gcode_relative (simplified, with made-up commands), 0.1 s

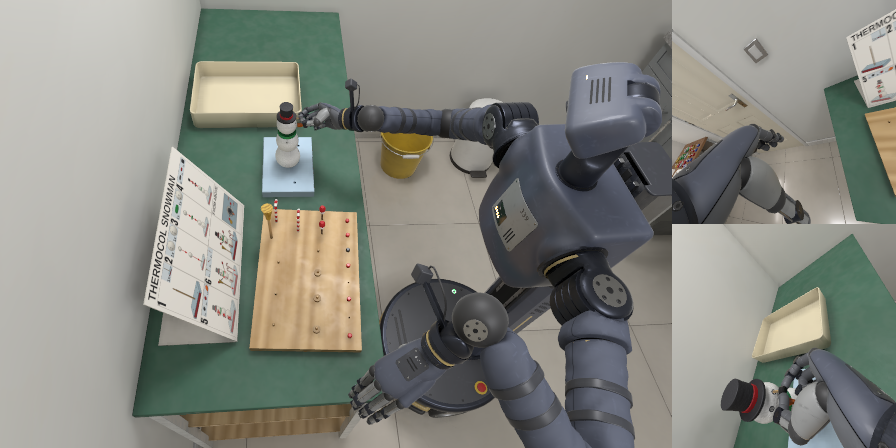R 559 -458 198, 95 13 -28, 3 -94 -34, 1, tips 17 35 105, 19 57 108, 7 44 65, -10 42 57, -22 41 52. L 462 315 350, 0 0 -100, -92 -38 0, 96, tips 15 12 123, 21 -106 124, 4 -106 125, -13 -107 122, -28 -104 102. Base. Camera 619 469 1090, -12 -53 -84, -99 11 7

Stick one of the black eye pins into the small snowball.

T1 G91 G1 X0.0 Y-0.4 Z0.0 A0.0 B0.0 C0.0 S0.0
